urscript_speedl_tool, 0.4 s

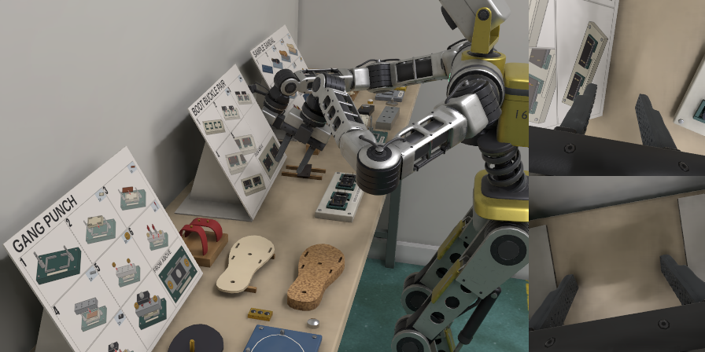R -24 751 2065, -44 89 9, 20 0 98, 97. L 67 653 1652, -39 91 11, 88 41 -26, 47. Base. Camera 766, 0 38 92, 100 -1 0

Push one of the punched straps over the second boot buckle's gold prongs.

speedl(in_tool([-0.036, -0.004, -0.087, -0.01, -0.07, 0.36]), a=5) # right
rq_move(143) # right
speedl(in_tool([-0.001, 0.000, 0.000, 0.00, 0.00, 0.00]), a=5) # left
rq_move(147) # left
set_base([0.000, 0.000, 0.000])
